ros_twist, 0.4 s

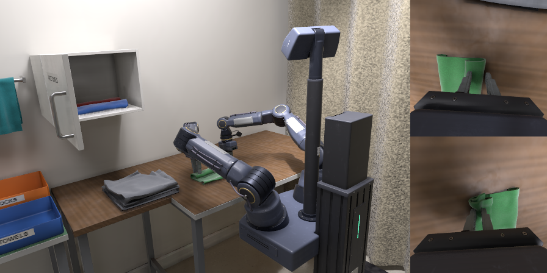R 572 -110 23, -19 1 -98, -98 2 19, 13. L 578 111 34, -15 0 -99, 99 -1 -15, 31. Base. Camera -684 951 665, 78 -56 -28, -59 -80 -6

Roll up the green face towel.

right_twist: {linear: {x: 0.000, y: 0.000, z: 0.000}, angular: {x: 0.00, y: 0.00, z: 0.00}}
right_gripper: {position: 0.011}
left_twist: {linear: {x: -0.004, y: 0.001, z: -0.027}, angular: {x: 0.00, y: 0.01, z: 0.00}}
left_gripper: {position: 0.028}
cmd_vel: {linear: {x: 0.000, y: 0.000}, angular: {z: 0.000}}
